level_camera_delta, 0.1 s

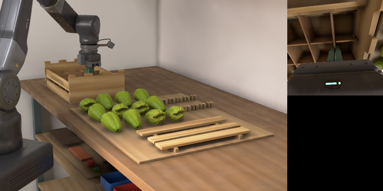R -203 454 1799, 0 100 0, 49 0 -87, 3. Camera 505, 0 27 96, 100 -1 0

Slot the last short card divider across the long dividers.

R500500500500500500517
